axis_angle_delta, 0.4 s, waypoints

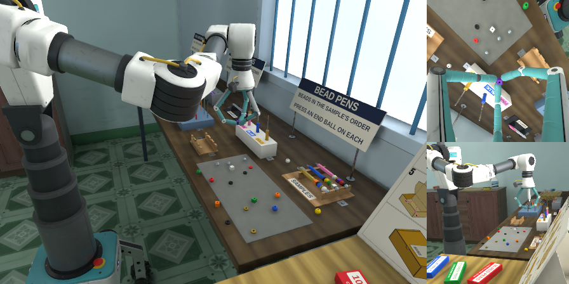R 608 -29 85, 0 0 -100, -43 90 0, 10, tips 0 -8 167, 12 7 167, -10 6 167. Base. Camera 332 -883 506, 19 87 -46, 98 -22 0

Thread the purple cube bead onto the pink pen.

position: 4.2 6.1 3.6; rotation: -0.01 -0.03 1.00 18.7; gripper: 0.0; thumb: 0.0 0.3 -0.1; index: -0.4 -0.3 -0.2; middle: 0.4 -0.2 -0.2
base: 0.0 0.0 0.0
